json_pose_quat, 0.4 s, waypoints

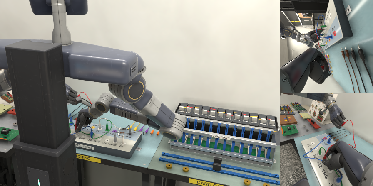R 264 110 71, -27 39 -88, 80 60 2, 0, tips 15 39 124, 16 58 125, 7 45 63, -10 42 56, -22 42 51. L 472 219 99, 49 -62 -62, 79 62 0, 0, tips 18 -38 106, 19 -51 108, 6 -45 62, -10 -43 56, -22 -42 51. Base. Camera -829 -551 787, 88 28 -39, 31 -95 1
{"right": {"position": [0.264, 0.110, 0.071], "rotation": [0.215, -0.431, -0.868, -0.119], "gripper": 0.000, "thumb": [0.015, 0.039, 0.124], "index": [0.016, 0.058, 0.125], "middle": [0.007, 0.045, 0.063], "ring": [-0.010, 0.042, 0.056], "little": [-0.022, 0.042, 0.051]}, "left": {"position": [0.472, 0.219, 0.099], "rotation": [0.395, 0.394, 0.808, -0.191], "gripper": 0.000, "thumb": [0.018, -0.038, 0.106], "index": [0.019, -0.051, 0.108], "middle": [0.006, -0.045, 0.062], "ring": [-0.010, -0.043, 0.056], "little": [-0.022, -0.042, 0.051]}, "base": [0.000, 0.000, 0.000]}

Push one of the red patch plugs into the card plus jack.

{"right": {"position": [0.264, 0.109, 0.064], "rotation": [0.214, -0.427, -0.870, -0.121], "gripper": 0.001, "thumb": [0.019, 0.072, 0.107], "index": [0.023, 0.025, 0.107], "middle": [0.007, 0.045, 0.062], "ring": [-0.011, 0.043, 0.056], "little": [-0.021, 0.041, 0.051]}, "left": {"position": [0.472, 0.220, 0.099], "thumb": [0.018, -0.042, 0.105], "index": [0.020, -0.047, 0.105], "ring": [-0.010, -0.043, 0.055], "little": [-0.021, -0.041, 0.051]}}
